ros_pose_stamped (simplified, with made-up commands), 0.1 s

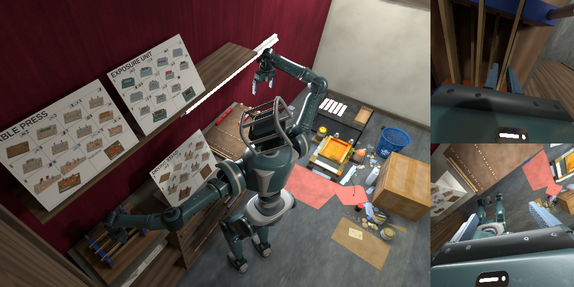R 372 -238 498, 0 0 -100, 0 -100 0, 110. L 184 774 90, 0 0 -100, -95 -31 0, 19. Base. Camera -550 663 1430, 57 -35 -74, -54 -84 -1
right_pose: {position: {x: 0.3721, y: -0.2381, z: 0.4979}, orientation: {x: -1.000, y: 0.000, z: 0.000, w: 0.000}}
right_gripper: {position: 0.1100}
left_pose: {position: {x: 0.1839, y: 0.7737, z: 0.0904}, orientation: {x: 0.811, y: -0.585, z: -0.002, w: 0.000}}
left_gripper: {position: 0.0187}
base: {forward: 0.0000, left: 0.0000, turn_left: 0.000}

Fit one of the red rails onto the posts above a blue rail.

left_pose: {position: {x: 0.1860, y: 0.7576, z: 0.1132}, orientation: {x: 0.811, y: -0.585, z: -0.002, w: 0.000}}
left_gripper: {position: 0.0257}
base: {forward: 0.0000, left: 0.0002, turn_left: 0.000}
